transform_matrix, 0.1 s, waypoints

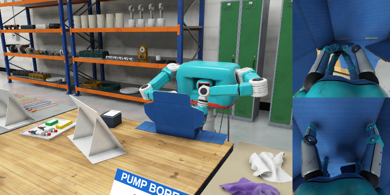R 456 -67 816, 0 1 -100, 79 -61 -1, 126, tips 0 -72 123, 74 0 122, 0 72 123, -64 0 126. L 459 116 871, 27 -7 -96, -70 -70 -15, 4, tips 0 9 122, 7 0 123, 0 -9 123, -7 0 122. Base. Camera 1825 674 1454, -80 -54 -26, -56 83 -2
right matrix: 0.610 0.792 -0.002 0.456 0.792 -0.610 0.008 -0.067 0.006 -0.006 -1.000 0.816; gripper: 0.126; thumb: 0.000 -0.072 0.123; index: 0.074 0.000 0.122; middle: 0.000 0.072 0.123; ring: -0.064 0.000 0.126
left matrix: 0.659 -0.702 0.270 0.459 -0.714 -0.697 -0.066 0.116 0.235 -0.149 -0.961 0.871; gripper: 0.004; thumb: 0.000 0.009 0.122; index: 0.007 0.000 0.123; middle: 0.000 -0.009 0.123; ring: -0.007 0.000 0.122
base: 0.000 0.000 0.000

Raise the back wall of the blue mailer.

right matrix: 0.611 0.791 -0.003 0.456 0.791 -0.611 0.011 -0.068 0.007 -0.009 -1.000 0.805; thumb: 0.000 -0.073 0.123; index: 0.072 0.000 0.123; middle: 0.000 0.073 0.123; ring: -0.076 0.000 0.122
left matrix: 0.659 -0.708 0.254 0.449 -0.717 -0.693 -0.071 0.114 0.226 -0.135 -0.965 0.851; gripper: 0.000; thumb: 0.000 -0.007 0.112; index: -0.013 -0.002 0.110; middle: 0.002 0.016 0.106; ring: 0.010 -0.002 0.111
base: 0.000 0.000 -0.001
